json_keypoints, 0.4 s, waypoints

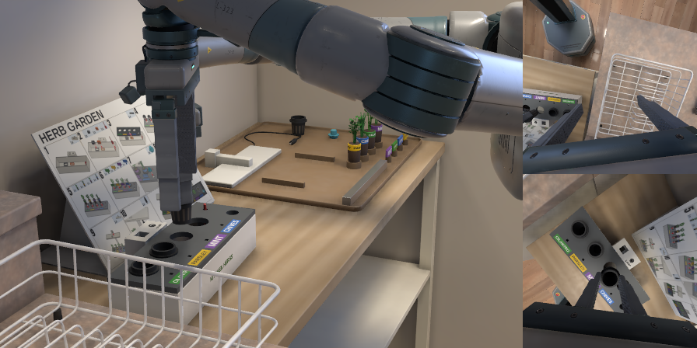R 693 18 171, -1 0 -100, 48 -87 0, 41. L 624 401 331, 0 0 -100, 0 100 0, 128. Base. Camera 440 1409 697, 7 -94 -33, -100 -7 -2
{"right": {"points": [694.8, 18.1, 290.8, 678.6, 44.3, 171.0, 708.1, -8.7, 170.7]}, "left": {"points": [624.1, 401.2, 450.9, 623.8, 475.1, 330.9, 624.0, 327.1, 331.0]}, "base": [0.0, 0.0, 0.000]}

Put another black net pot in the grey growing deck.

{"right": {"points": [696.4, 21.5, 271.7, 681.4, 46.9, 151.7, 710.1, -4.3, 151.7]}, "left": {"points": [624.2, 399.5, 451.4, 623.9, 473.6, 331.5, 624.0, 325.6, 331.4]}, "base": [0.0, 0.1, 0.000]}
